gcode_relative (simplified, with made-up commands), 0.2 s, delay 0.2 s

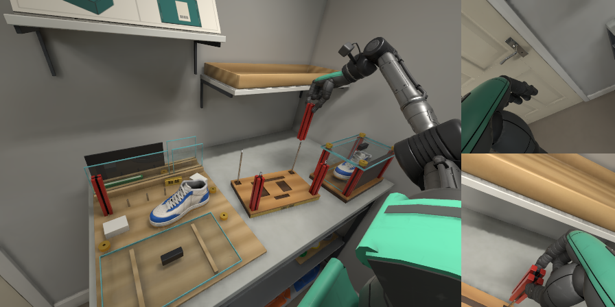R 418 -712 308, 12 22 -97, 94 -34 4, 7, tips 15 31 124, 16 60 125, 7 46 63, -10 43 56, -22 41 51. L 445 285 371, 0 1 -100, -100 0 0, 96, tips 15 12 123, 21 -106 124, 4 -106 125, -13 -107 122, -28 -104 102. Base. Head -42 26. Camera 129 -62 491, 61 -60 -52, -66 -75 9

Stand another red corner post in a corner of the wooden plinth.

T1 G91 G1 X0.0 Y0.0 Z0.0 A0.0 B0.0 C0.0 S0.0
